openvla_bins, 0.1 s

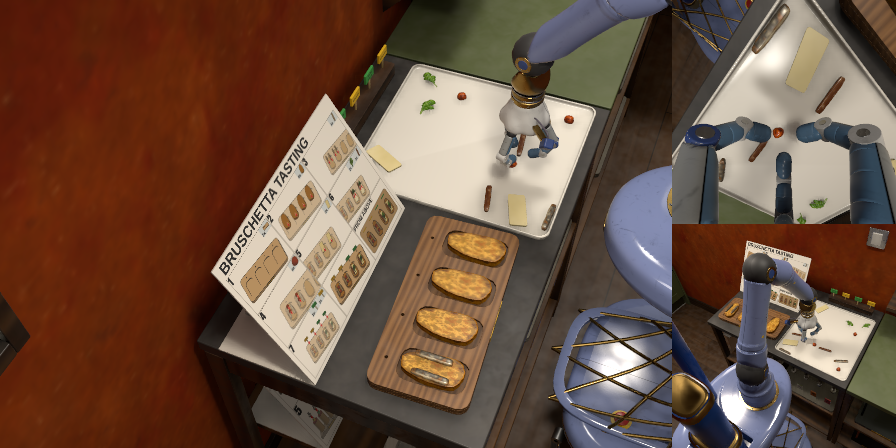R 357 -135 1647, 7 62 78, -97 -13 19, 31, tips 0 -24 132, 20 12 132, -21 12 133. Base. Camera 1309, -7 -62 -78

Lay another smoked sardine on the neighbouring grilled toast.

138 111 141 127 123 121 56 128 128 128 128 128 128 128 128 128 128 128 128
